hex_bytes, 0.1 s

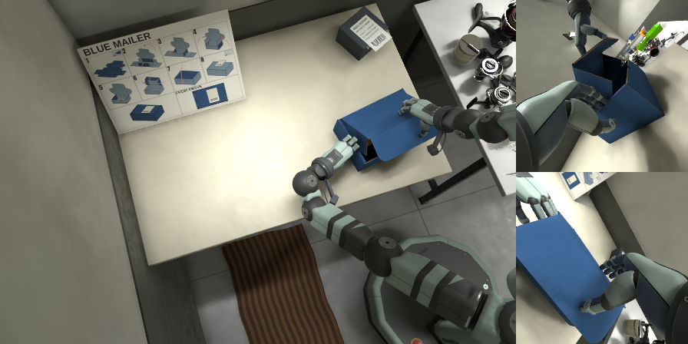R 415 1117 468, -1 100 2, -58 -2 81, 68, tips 13 -1 105, 17 80 105, 3 80 105, -11 80 102. L 257 1210 418, 41 81 42, -59 58 -56, 32, tips 12 -18 104, 17 -63 106, 3 -64 105, -11 -62 102. Base. Camera 1291, -1 96 28, 100 1 0

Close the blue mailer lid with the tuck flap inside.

8008008008008008002C180080080080080080080080080080080080080481A8198008008009F6800800800800800800800800800800800800800800800
